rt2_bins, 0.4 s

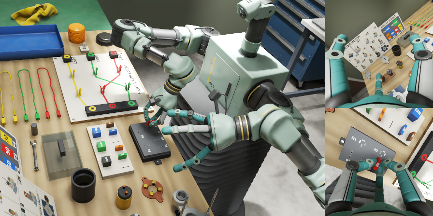R 381 4 95, 36 -3 -93, -9 -100 0, 2, tips 0 -13 145, 4 5 145, -5 5 144. L 510 320 368, 84 -42 -35, -43 -90 6, 142, tips 0 82 147, 71 -41 147, -71 -41 147. Base. Camera 886 800 971, -43 -63 -65, -88 44 16

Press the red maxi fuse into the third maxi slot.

0 122 128 115 128 128 128 171 128 128 128 128 128 128 128 128 128 128 128 128 128 128 128 0 128 128 128 128 128 128 128 128 128 128 128 128
